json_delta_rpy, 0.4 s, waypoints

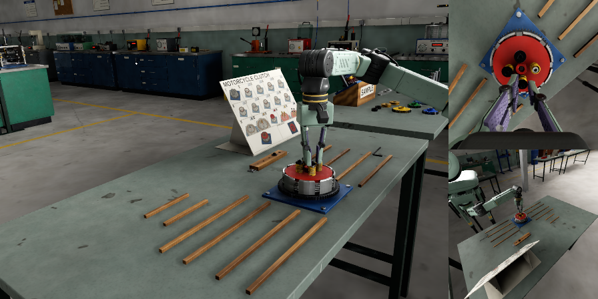R 439 510 118, 0 0 -100, -56 -83 0, 18. Base. Camera -206 1265 468, 77 -55 -31, -59 -80 -4

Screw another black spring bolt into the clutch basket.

{"arm": {"position": {"x": 1.9, "y": 0.8, "z": 1.6}, "rotation": {"roll": -0.1, "pitch": -0.1, "yaw": 54.8}}}
